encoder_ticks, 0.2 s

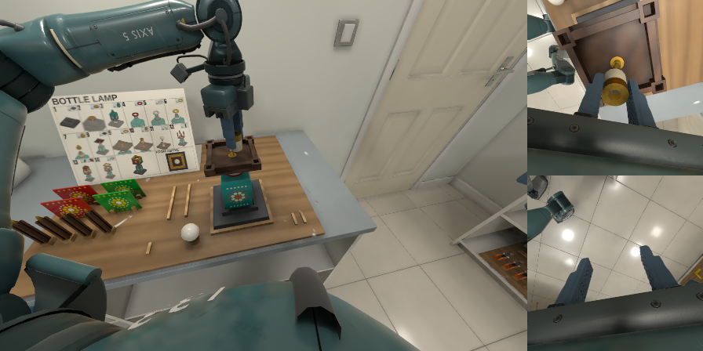R joints 106 73 -78 108 -76 114 -23, 379 -361 271, 0 1 -100, 88 -47 0, 63. L joints 114 39 -93 100 -70 98 146, 440 154 263, 1 0 -100, 99 -11 1, 29. Torso joints 322. Base. Head 12 43. Camera 110 17 475, 72 15 -68, 21 -98 0
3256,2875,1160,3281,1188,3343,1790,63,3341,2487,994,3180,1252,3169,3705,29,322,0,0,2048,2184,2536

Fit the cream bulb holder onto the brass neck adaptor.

3256,2875,1161,3281,1188,3343,1790,63,3341,2497,994,3184,1251,3170,3700,0,322,0,0,2048,2184,2536
